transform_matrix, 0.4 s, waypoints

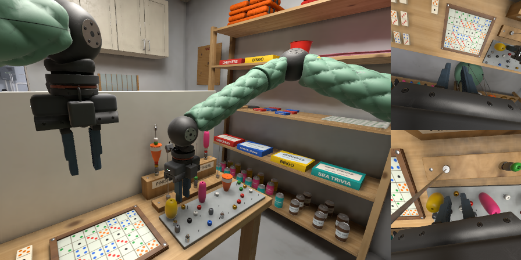R 643 156 58, 0 0 -100, 22 -97 0, 22. L 568 411 257, 0 0 -100, 5 -100 0, 24. Camera 215 438 401, 77 -58 -25, -60 -80 3
right matrix: 0.974 0.225 -0.004 0.643 0.225 -0.974 -0.004 0.156 -0.005 0.003 -1.000 0.058; gripper: 0.022
left matrix: 0.999 0.047 -0.001 0.568 0.047 -0.999 -0.004 0.411 -0.001 0.003 -1.000 0.257; gripper: 0.024

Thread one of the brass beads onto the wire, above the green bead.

right matrix: 0.974 0.225 -0.004 0.643 0.225 -0.974 -0.003 0.155 -0.004 0.002 -1.000 0.024
left matrix: 0.999 0.046 -0.001 0.568 0.046 -0.999 -0.003 0.410 -0.001 0.003 -1.000 0.256
